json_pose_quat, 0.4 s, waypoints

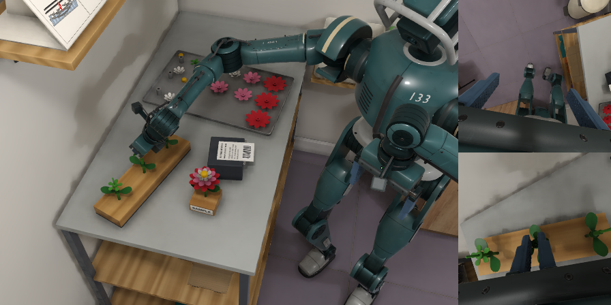R 575 -499 154, 15 -55 -82, -96 -26 0, 12. L 390 147 400, 0 0 -100, 0 -100 0, 110. Base. Camera 997 346 1197, -44 -47 -76, -73 68 0
{"right": {"position": [0.575, -0.499, 0.154], "rotation": [0.181, 0.759, -0.579, 0.237], "gripper": 0.012}, "left": {"position": [0.390, 0.147, 0.400], "rotation": [0.000, 1.000, 0.001, 0.001], "gripper": 0.110}, "base": [0.000, 0.000, 0.000]}

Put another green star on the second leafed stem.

{"right": {"position": [0.575, -0.499, 0.143], "rotation": [0.181, 0.760, -0.579, 0.232], "gripper": 0.000}}
